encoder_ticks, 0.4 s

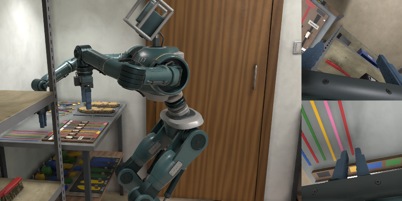R joints 93 25 -114 64 -76 71 -117, 579 -189 40, -1 1 -100, -45 -89 0, 15. L joints 101 44 -84 113 -77 100 -110, 401 162 231, 0 0 -100, 0 100 0, 110. Torso joints 266. Base. Camera 582 1465 582, -33 -91 -26, -94 34 0
3105,2332,749,2775,1178,2853,713,15,3196,2553,1096,3330,1168,3183,794,110,266,0,0,2048

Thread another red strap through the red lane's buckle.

3096,2331,746,2774,1172,2842,715,15,3196,2553,1096,3329,1168,3183,794,110,266,0,0,2048
